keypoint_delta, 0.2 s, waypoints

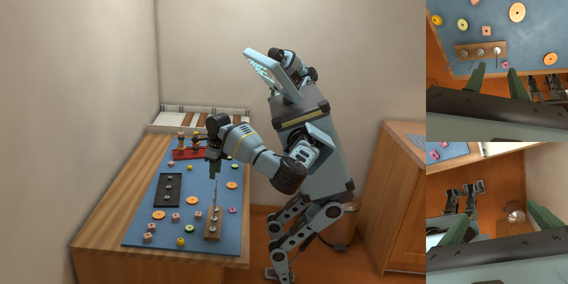R 360 566 1831, 0 100 0, 9 0 100, 110. L 24 665 1067, -3 100 1, 40 1 92, 42. Base. Camera 1761, 1 45 89, 100 -2 0

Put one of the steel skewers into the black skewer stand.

R500500500 L500504502505500498505501498 B500500500
